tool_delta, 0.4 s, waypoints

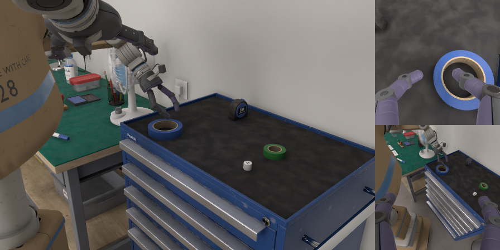R -130 131 564, 2 53 85, 100 -4 1, 126, tips 0 -74 146, 0 74 147. L -56 456 1105, 59 74 -32, -48 0 -88, 45, tips 0 31 146, 0 -31 146. Camera 513, 0 42 91, 100 1 0

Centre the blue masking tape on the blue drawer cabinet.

R500500500500500500500 L488500514500500500490t500495500i500505500
